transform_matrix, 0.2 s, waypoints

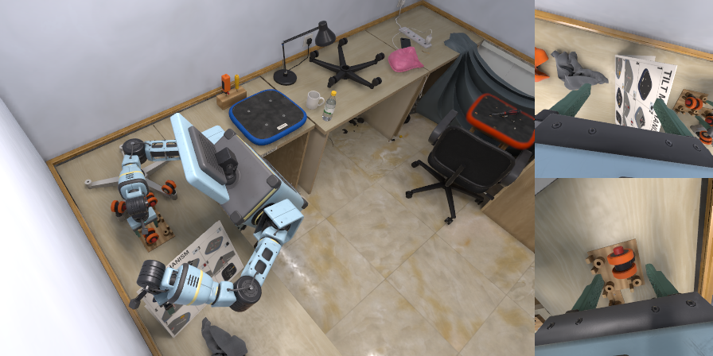R 479 -149 884, -1 0 -100, 100 -2 -1, 74. L 571 240 1081, 0 0 -100, 0 -100 0, 110. Base. Camera 598 722 2333, -41 -44 -80, -79 61 7
right matrix: 0.020 1.000 -0.014 0.479 1.000 -0.020 -0.005 -0.149 -0.005 -0.014 -1.000 0.884; gripper: 0.074
left matrix: 1.000 0.000 0.001 0.571 0.000 -1.000 -0.002 0.240 0.001 0.002 -1.000 1.081; gripper: 0.110
base: 0.000 0.000 0.000

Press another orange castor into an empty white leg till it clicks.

right matrix: 0.000 1.000 -0.019 0.478 1.000 0.000 0.003 -0.147 0.003 -0.019 -1.000 0.877
left matrix: 1.000 0.000 0.001 0.571 0.000 -1.000 -0.002 0.239 0.001 0.002 -1.000 1.080
